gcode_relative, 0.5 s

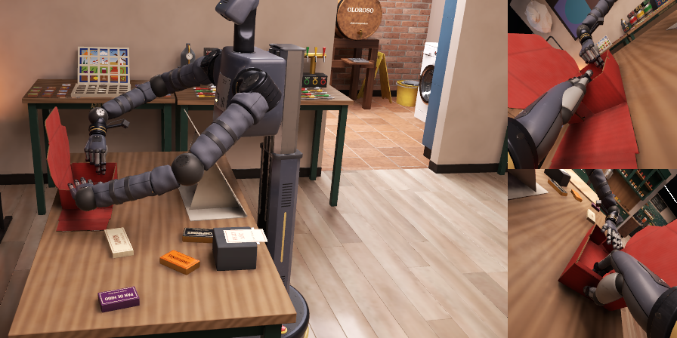R 514 -195 48, 4 21 -98, 17 96 21, 4, tips 15 30 124, 23 49 124, 5 48 125, -10 43 56, -22 42 51. L 575 33 10, -2 -51 -86, -3 86 -51, 28, tips 57 -104 73, 27 -140 101, 5 -154 102, -17 -145 98, -40 -123 85. Base. Camera 678 1772 790, -34 -87 -35, -94 34 5

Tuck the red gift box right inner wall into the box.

T1 G91 G1 X0.0 Y0.0 Z0.0 A0.0 B0.0 C0.0 S0.0
T2 G91 G1 X-5.3 Y0.5 Z0.6 A0.9 B4.4 C0.0 S29.8
T2 M100 (thumb) -0.3 0.0 0.6
